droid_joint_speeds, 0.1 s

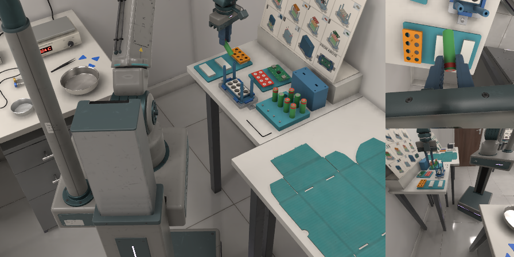R joints 1 42 -39 91 33 57 83, 558 -253 950, 3 3 -100, -71 70 0, 17. Torso joints 524. Base. Camera -835 -232 1899, 71 6 -70, 2 -100 -6

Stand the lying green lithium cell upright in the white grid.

[0.46, -0.35, 0.25, 0.38, 0.53, -0.10, -0.51, 1.00, 0.000, 0.000, 0.000, 0.00]
